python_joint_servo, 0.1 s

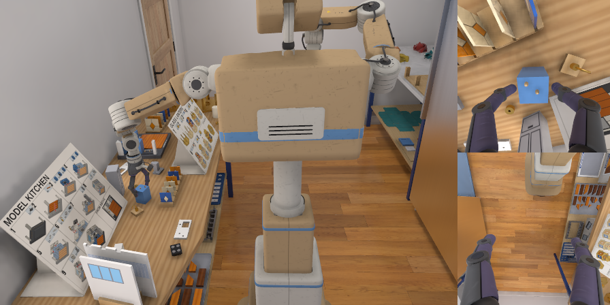R joints 115 10 -101 90 -84 25 79, 391 -119 398, 0 0 -100, 0 100 0, 126, tips 0 -74 146, 0 74 147. L joints -10 70 -17 68 -58 -9 48, 186 620 60, 0 0 -100, -95 32 0, 60, tips 0 39 146, 0 -38 146. Torso joints 752. Base. Camera -1104 74 959, 87 10 -49, 8 -99 -7
right.servo_j([2.014, 0.172, -1.764, 1.565, -1.462, 0.436, 1.374])
right.gripper.move(0.126)
right.move_thumb(0.000, -0.074, 0.146)
right.move_index(0.000, 0.074, 0.147)
left.servo_j([-0.169, 1.223, -0.295, 1.191, -1.011, -0.152, 0.845])
left.gripper.move(0.060)
left.move_thumb(0.000, 0.039, 0.146)
left.move_index(0.000, -0.038, 0.146)
torso.move(0.752)
base.move(0.000, 0.000, 0.000)

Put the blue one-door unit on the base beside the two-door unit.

right.servo_j([2.013, 0.172, -1.764, 1.565, -1.462, 0.436, 1.374])
left.servo_j([-0.169, 1.223, -0.295, 1.192, -1.010, -0.154, 0.846])
left.gripper.move(0.052)
left.move_thumb(0.000, 0.033, 0.146)
left.move_index(0.000, -0.032, 0.146)
